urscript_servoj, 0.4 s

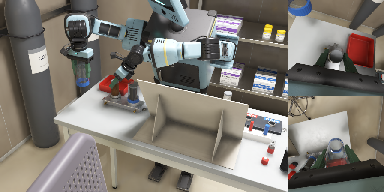R joints -32 141 79 73 108 -102 -146, 585 -295 1073, 0 -1 -100, 0 -100 1, 56. L joints 143 -1 -104 84 -58 45 -14, 466 -196 989, 0 -57 -82, -100 -1 0, 47. Torso joints 355. Base. Camera 1594 436 1693, -79 -33 -52, -40 92 2
servoj([-0.5636, 2.4606, 1.3843, 1.2820, 1.8823, -1.7878, -2.5422]) # right
rq_move(126) # right
servoj([2.4965, -0.0157, -1.8174, 1.4649, -1.0075, 0.7816, -0.2400]) # left
rq_move(146) # left
set_torso([0.355])
set_base([0.000, 0.000, 0.0000])

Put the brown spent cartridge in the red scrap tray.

rq_move(149) # right
servoj([2.5015, -0.0149, -1.8106, 1.4614, -1.0030, 0.7903, -0.2407]) # left
rq_move(254) # left
